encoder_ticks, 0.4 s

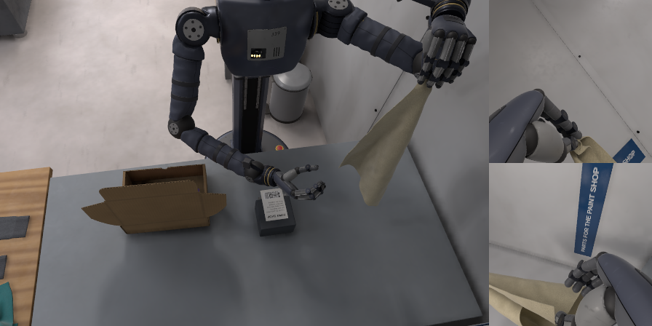R joints 30 17 -54 86 32 24 113, 552 81 293, -3 84 54, 100 3 1, 36, tips 15 22 124, 21 72 125, 4 72 125, -13 73 122, -28 75 109. L joints 87 43 -23 103 65 -74 19, 562 214 690, 68 -35 -65, -57 30 -76, 0, tips 10 -40 124, 21 -45 124, 5 -53 125, -12 -47 122, -28 -49 109. Torso joints 800. Base. Camera 986 -214 1196, -49 9 -87, 14 99 3
2395,2241,1430,3031,2409,2315,3336,36,15,22,124,21,72,125,4,72,125,-13,73,122,-28,75,109,3039,2540,1789,3216,2790,1204,2262,0,10,-40,124,21,-45,124,5,-53,125,-12,-47,122,-28,-49,109,800,0,0,2048

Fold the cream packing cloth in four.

2395,2223,1431,3013,2414,2333,3342,36,15,21,124,21,72,125,4,72,125,-13,73,122,-28,75,109,3040,2541,1793,3216,2796,1204,2259,0,19,-73,107,18,-29,116,5,-43,120,-12,-48,122,-28,-49,109,800,0,0,2048
